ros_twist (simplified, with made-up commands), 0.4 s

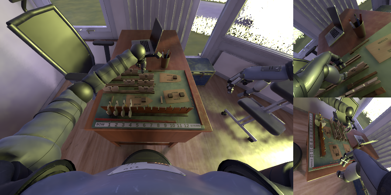R 384 -369 251, 0 0 -100, 65 76 0, 20, tips 15 29 125, 24 64 125, 6 64 125, -10 40 66, -21 39 60. L 680 24 117, -1 0 -100, -100 2 1, 16, tips 15 -31 124, 24 -63 125, 6 -62 125, -10 -40 66, -21 -39 60. Base. Head 0 54. Camera 134 -1 568, 57 0 -82, 0 -100 0

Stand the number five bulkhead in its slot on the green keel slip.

right_twist: {linear: {x: 0.000, y: 0.000, z: 0.000}, angular: {x: 0.00, y: 0.00, z: 0.00}}
right_gripper: {position: 0.020}
right_thumb: {thumb_x: 0.000, thumb_y: 0.000, thumb_z: 0.000}
right_index: {index_x: 0.000, index_y: 0.000, index_z: 0.000}
right_middle: {middle_x: 0.000, middle_y: 0.000, middle_z: 0.000}
right_ring: {ring_x: 0.000, ring_y: 0.000, ring_z: 0.000}
right_little: {little_x: 0.000, little_y: 0.000, little_z: 0.000}
left_twist: {linear: {x: 0.001, y: 0.000, z: -0.018}, angular: {x: -0.01, y: -0.01, z: 0.02}}
left_gripper: {position: 0.017}
left_thumb: {thumb_x: 0.000, thumb_y: 0.000, thumb_z: 0.000}
left_index: {index_x: 0.000, index_y: 0.000, index_z: 0.000}
left_middle: {middle_x: 0.000, middle_y: 0.000, middle_z: 0.000}
left_ring: {ring_x: 0.000, ring_y: 0.000, ring_z: 0.000}
left_little: {little_x: 0.000, little_y: 0.000, little_z: 0.000}
cmd_vel: {linear: {x: 0.000, y: 0.000}, angular: {z: 0.000}}
head: {pan: 0.00, tilt: 0.00}
